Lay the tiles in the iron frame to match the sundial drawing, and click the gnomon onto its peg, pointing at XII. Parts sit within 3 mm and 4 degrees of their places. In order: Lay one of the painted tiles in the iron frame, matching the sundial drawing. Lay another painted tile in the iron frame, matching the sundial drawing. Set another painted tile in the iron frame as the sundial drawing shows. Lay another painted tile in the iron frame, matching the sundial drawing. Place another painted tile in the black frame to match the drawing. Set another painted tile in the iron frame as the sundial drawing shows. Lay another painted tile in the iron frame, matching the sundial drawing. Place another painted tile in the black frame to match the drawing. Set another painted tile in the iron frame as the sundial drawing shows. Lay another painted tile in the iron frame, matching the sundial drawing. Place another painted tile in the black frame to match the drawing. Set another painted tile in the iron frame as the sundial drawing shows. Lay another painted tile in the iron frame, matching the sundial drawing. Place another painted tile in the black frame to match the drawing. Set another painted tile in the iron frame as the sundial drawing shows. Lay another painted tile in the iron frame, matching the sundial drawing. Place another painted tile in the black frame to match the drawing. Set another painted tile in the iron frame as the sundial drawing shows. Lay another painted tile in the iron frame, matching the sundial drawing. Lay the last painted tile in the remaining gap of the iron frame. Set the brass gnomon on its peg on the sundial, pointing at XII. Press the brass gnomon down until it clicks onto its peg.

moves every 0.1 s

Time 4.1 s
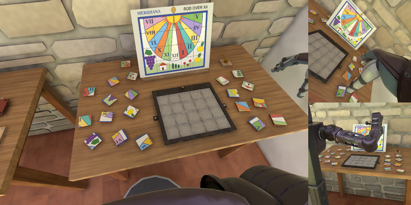C556 R600576319500600500482500598081t513490603i518589604m503590605r489590602l476588586e618563239

R499500500
hold
Ri501500500r500491501l500498501
Rm501500500r500464495l502480506
Ri502500500m502500500r502446473l505455497
Rr502455456l506448474
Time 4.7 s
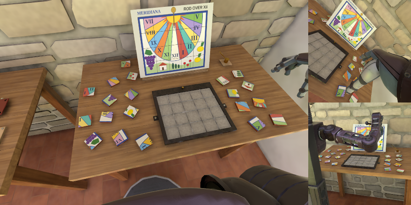C556 R600577319500600500482500598081t513490603i519589604m504590605r489556597l478568591e618563239

Rl504465460
hold
Rl500499486
Rr500500498l501500498
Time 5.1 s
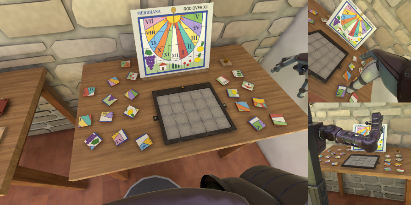C556 R600576319500600500482500598081t513489603i520589604m505590605r491533559l482532552e618563239

Rr500501497l500500498 B500497503
Rr500501497l501500498 B500490512
B500480525
Rl500500499 B500469538
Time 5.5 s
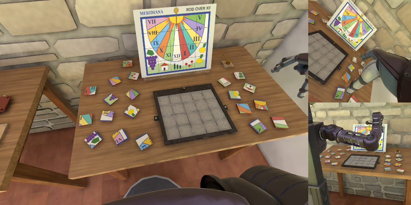C556 R601576319500600500482500598081t513489603i520589604m505590605r491534556l482532551e619563239

Rr500500499 B501460549
B501453557
B502448564
B502445568
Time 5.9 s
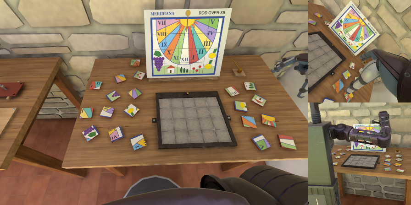C556 R601577319499600500482500598081t513489603i520589604m505590605r491534556l482532550e618563239

R497499501 B502443571
B502444569
B502446566
B502452559
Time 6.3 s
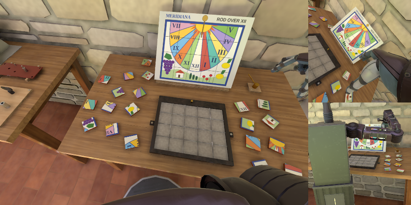C556 R600577319499600500482500598081t513489603i520589604m505590605r491534556l482532550e617563239

B501458552
B501467541
B500476529
B500487515
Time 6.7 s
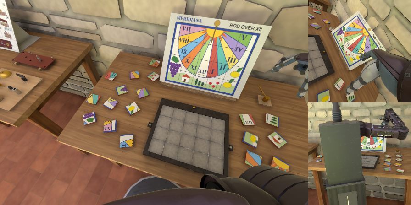C556 R600577319499600500482500598081t513489603i520589604m505590605r491534556l482532550e617563239

hold
hold
hold
hold
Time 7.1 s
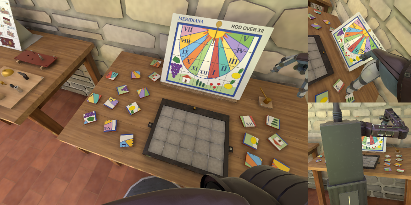C556 R600576319500600500482500598081t513489603i520589604m505590605r491534556l482532550e619563239

hold
R499500501
R495501501500498500500
R491503502499495499500
